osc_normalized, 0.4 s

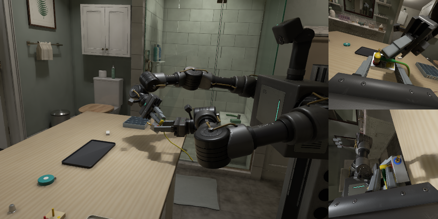R 592 17 169, -55 76 -36, 48 -7 -88, 16. L 601 17 138, 98 -14 -12, -14 -99 1, 60. Camera 578 922 454, 0 -97 -26, -100 -2 5

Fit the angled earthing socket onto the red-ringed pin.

[0.061, -0.088, 0.038, 0.000, 0.000, 0.000, 0.71, 0.000, 0.000, 0.000, 0.000, 0.000, 0.000, 0.10]
